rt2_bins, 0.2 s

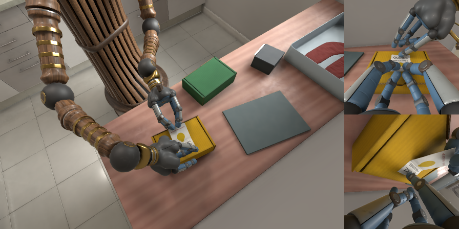R 824 -424 882, 37 52 -77, 35 69 63, 0, tips 0 26 161, 29 1 189, -1 35 190, -32 3 190. L 716 -351 892, 82 -48 -31, -17 -73 67, 12, tips 0 17 179, 17 0 179, 0 -15 179, -16 0 178. Base. Camera 925 -576 1575, -32 34 -89, 82 57 -8

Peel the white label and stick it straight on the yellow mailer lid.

0 129 128 128 128 128 128 255 128 128 128 129 130 128 128 128 128 128 128 128 125 128 128 128 128 128 241 128 128 128 128 128 128 127 127 129 128 128 128 128 128 128
